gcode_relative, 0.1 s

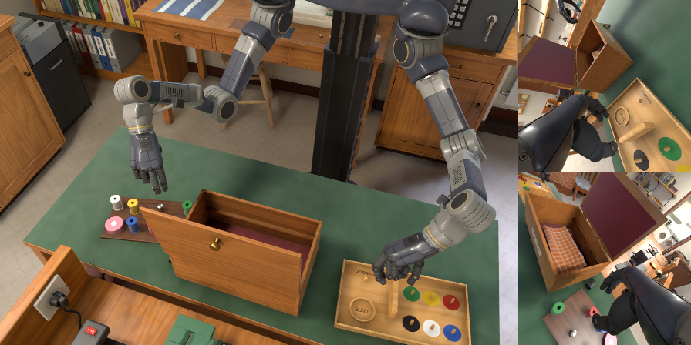R 613 -305 194, 0 0 -100, 79 62 0, 46, tips 15 16 124, 24 77 126, 6 78 126, -10 41 66, -21 39 59. L 616 326 128, 33 12 -94, -25 97 4, 46, tips 15 -16 125, 23 -77 126, 6 -77 126, -10 -40 66, -21 -39 59. Base. Camera 1179 239 1040, -61 -28 -75, -40 92 -2

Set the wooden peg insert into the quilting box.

T1 G91 G1 X-0.6 Y-2.9 Z-1.0 A0.0 B0.0 C0.6 S45.9
T2 G91 G1 X-0.1 Y5.5 Z-4.5 A0.1 B-0.7 C-1.4 S46.3
